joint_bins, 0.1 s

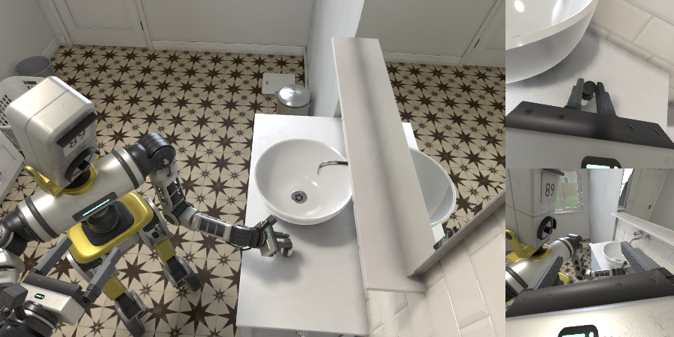R joints 80 24 -27 89 -39 87 -42, 336 -49 626, -51 85 -14, 82 53 20, 110. L joints 3 -3 17 110 139 72 44, 420 447 112, 35 72 -60, 90 -44 0, 23. Torso joints 473. Camera 731 10 1215, -46 40 -79, 66 75 0

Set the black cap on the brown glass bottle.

128 128 128 128 128 128 128 255 129 129 129 127 130 129 126 35 128
